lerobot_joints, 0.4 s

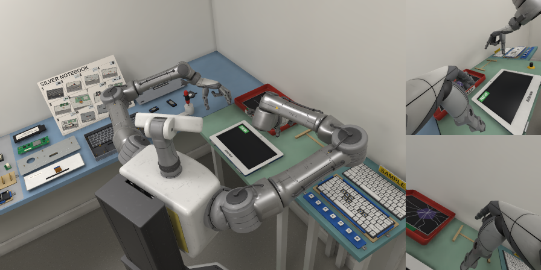R joints 90 48 -73 114 -139 91 -77, 647 -62 163, 37 7 -92, 90 -27 34, 73, tips 9 -10 133, 16 112 134, 7 47 80, -11 43 71. L joints 53 78 -41 103 122 -56 -15, 621 292 146, -13 -37 -92, -65 73 -20, 90, tips 10 2 134, 26 -104 136, 7 -104 136, -11 -44 71. Torso joints 650. Camera -399 -640 1177, 52 55 -66, 64 -76 -13
{"right_j1.pos": 90.3, "right_j2.pos": 48.0, "right_j3.pos": -72.5, "right_j4.pos": 113.8, "right_j5.pos": -138.7, "right_j6.pos": 90.6, "right_j7.pos": -76.7, "right_grip.pos": 71, "right_thumb_x.pos": 8.7, "right_thumb_y.pos": -10.3, "right_thumb_z.pos": 133.0, "right_index_x.pos": 16.1, "right_index_y.pos": 111.8, "right_index_z.pos": 134.3, "right_middle_x.pos": 6.8, "right_middle_y.pos": 46.9, "right_middle_z.pos": 80.1, "right_ring_x.pos": -11.1, "right_ring_y.pos": 43.1, "right_ring_z.pos": 70.9, "left_j1.pos": 52.5, "left_j2.pos": 77.9, "left_j3.pos": -40.5, "left_j4.pos": 102.9, "left_j5.pos": 121.8, "left_j6.pos": -55.8, "left_j7.pos": -15.4, "left_grip.pos": 86, "left_thumb_x.pos": 10.0, "left_thumb_y.pos": 1.8, "left_thumb_z.pos": 134.2, "left_index_x.pos": 26.0, "left_index_y.pos": -104.2, "left_index_z.pos": 135.7, "left_middle_x.pos": 7.3, "left_middle_y.pos": -103.9, "left_middle_z.pos": 135.6, "left_ring_x.pos": -11.1, "left_ring_y.pos": -43.5, "left_ring_z.pos": 70.8, "t1.pos": 649.6}

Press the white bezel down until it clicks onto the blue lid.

{"right_j1.pos": 90.4, "right_j2.pos": 48.1, "right_j3.pos": -72.5, "right_j4.pos": 113.8, "right_j5.pos": -138.4, "right_j6.pos": 90.7, "right_j7.pos": -76.9, "right_grip.pos": 71, "right_thumb_x.pos": 8.3, "right_thumb_y.pos": -10.4, "right_thumb_z.pos": 132.6, "right_index_x.pos": 16.4, "right_index_y.pos": 111.8, "right_index_z.pos": 134.4, "right_middle_x.pos": 6.8, "right_middle_y.pos": 46.6, "right_middle_z.pos": 79.3, "right_ring_x.pos": -11.1, "right_ring_y.pos": 43.0, "right_ring_z.pos": 70.9, "left_j1.pos": 52.6, "left_j2.pos": 77.9, "left_j3.pos": -40.5, "left_j4.pos": 102.8, "left_j5.pos": 121.8, "left_j6.pos": -56.0, "left_j7.pos": -15.4, "left_grip.pos": 100, "left_thumb_x.pos": 8.6, "left_thumb_y.pos": 9.2, "left_thumb_z.pos": 133.1, "left_index_x.pos": 26.0, "left_index_y.pos": -112.2, "left_index_z.pos": 135.7, "left_middle_x.pos": 7.2, "left_middle_y.pos": -112.9, "left_middle_z.pos": 135.6, "left_ring_x.pos": -11.1, "left_ring_y.pos": -43.7, "left_ring_z.pos": 70.7, "t1.pos": 649.6}
